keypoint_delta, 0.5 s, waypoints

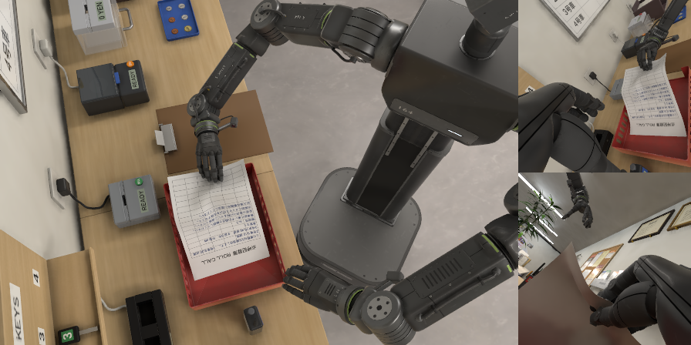R -83 1160 510, 14 53 -84, 8 -85 -52, 0, tips 12 33 106, 18 44 106, 4 43 106, -11 39 103, -24 40 92. L 123 956 195, -11 98 13, 84 17 -52, 81, tips 13 11 103, 18 -89 104, 4 -89 105, -11 -90 102, -24 -88 86. Camera 1313, 2 91 41, 100 -2 0

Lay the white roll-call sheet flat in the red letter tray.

R506553480491548545492555537t502508497i499495498m500498499r500501500l501500500 L500500500500500500500500500t500500500i500500500m500500500
